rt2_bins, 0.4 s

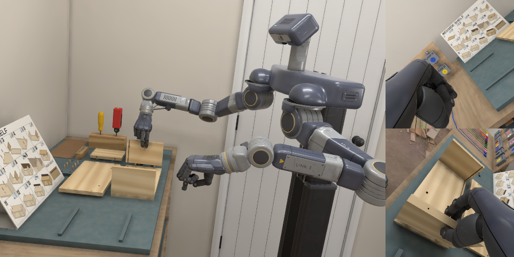R 526 -398 151, 0 1 -100, 19 98 0, 10, tips 15 33 125, 23 57 126, 6 58 125, -10 43 56, -22 42 51. L 443 310 256, 39 -14 -91, -86 31 -42, 0, tips 21 -44 80, 18 -48 125, 6 -44 74, -10 -40 66, -22 -39 60. Base. Camera 615 1264 678, -17 -95 -25, -98 15 10

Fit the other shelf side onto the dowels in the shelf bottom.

0 127 127 127 128 128 128 255 128 128 128 128 128 128 128 128 128 128 128 128 128 128 128 128 128 128 128 128 128 255 128 128 128 128 128 128 128 128 128 128 128 128 128 128 128 128 128 128
